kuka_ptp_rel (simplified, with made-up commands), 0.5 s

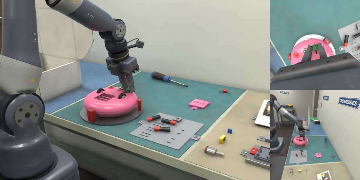R joints 7 19 104 0 42 1, 470 -46 82, 26 -3 -97, -13 -99 -1, 25. Torso joints 398. Base. Camera -317 -677 464, 74 57 -36, 59 -80 -5

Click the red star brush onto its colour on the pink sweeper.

PTP_REL {A1 5.31, A2 5.91, A3 -13.04, A4 0.67, A5 3.71, A6 -3.41}
GRIP(28.0)
